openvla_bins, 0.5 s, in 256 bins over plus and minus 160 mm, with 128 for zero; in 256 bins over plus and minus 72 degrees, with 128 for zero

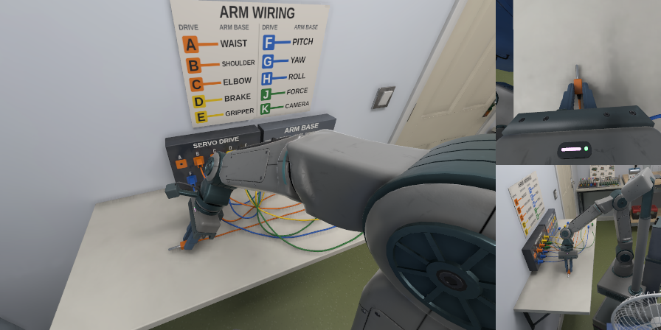R -150 193 495, -46 81 36, -35 -54 77, 15. Base. Head 6 36. Camera 463, 0 -81 -58

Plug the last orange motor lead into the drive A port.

127 83 103 128 141 137 0 128 128 128 128 128
